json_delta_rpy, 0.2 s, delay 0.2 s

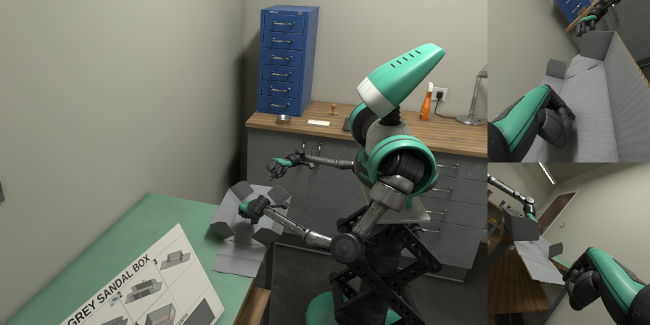R 431 -351 31, 53 55 -65, 44 48 76, 0, tips 21 44 81, 17 48 124, 6 43 74, -10 40 66, -22 39 60. L 502 2 15, 8 -23 -97, -30 92 -24, 0, tips 21 -44 80, 18 -45 124, 7 -43 75, -10 -41 66, -22 -39 60. Base. Camera 438 1374 926, 7 -90 -43, -100 -8 2

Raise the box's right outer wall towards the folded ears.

{"right": {"position": {"x": 2.4, "y": 3.4, "z": -22.7}, "rotation": {"roll": 1.7, "pitch": -1.4, "yaw": 0.0}}}
